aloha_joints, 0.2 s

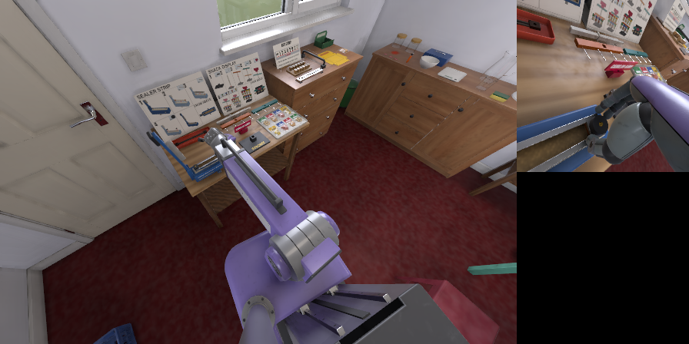R joints -9 82 67 -31 -61 60, 677 26 86, -1 0 -100, 76 -65 -1, 34, tips 16 23 122, 24 72 123, 6 72 123, -9 31 78, -18 32 70. Torso joints 664. Base. Camera 19 141 831, 49 -23 -84, -43 -90 0
[-0.159, 1.430, 0.067, -0.549, -1.059, 1.042, 0.37, 0.016, 0.023, 0.122, 0.024, 0.072, 0.123, 0.006, 0.072, 0.123, -0.009, 0.031, 0.078, -0.018, 0.032, 0.070, 0.664, 0.000, 0.000, 0.000]

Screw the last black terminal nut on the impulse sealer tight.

[-0.065, 1.422, 0.041, -0.232, -0.810, 0.387, 0.36, 0.015, 0.022, 0.122, 0.024, 0.071, 0.122, 0.007, 0.072, 0.123, -0.009, 0.031, 0.078, -0.017, 0.032, 0.070, 0.664, 0.000, 0.000, 0.000]
